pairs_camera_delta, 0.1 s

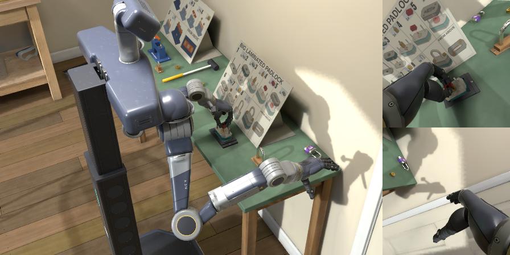R 430 179 1562, 61 64 47, 57 -77 29, 96, tips 15 -12 123, 21 106 124, 4 106 125, -13 107 122, -28 104 102. L 135 -14 1986, 5 76 65, -90 32 -31, 9, tips 16 -34 124, 24 -59 125, 7 -58 126, -10 -43 56, -22 -42 51. Base. Camera 1346, -5 -76 -64

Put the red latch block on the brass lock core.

R: position x=+0 y=+0 z=+0 thumb thumb_x=+0 thumb_y=+0 thumb_z=+0 ring ring_x=+0 ring_y=+0 ring_z=+0 | L: position x=+0 y=+0 z=+1 rotation rx=+0.1 ry=+0.6 rz=+0.0 grip=-9 thumb thumb_x=+2 thumb_y=-17 thumb_z=-6 index index_x=-1 index_y=+8 index_z=-3 middle middle_x=-1 middle_y=+9 middle_z=-4 ring ring_x=+0 ring_y=+0 ring_z=+0 little little_x=+0 little_y=+0 little_z=+0 | base forward=+0 left=+0 turn_left=+0.0
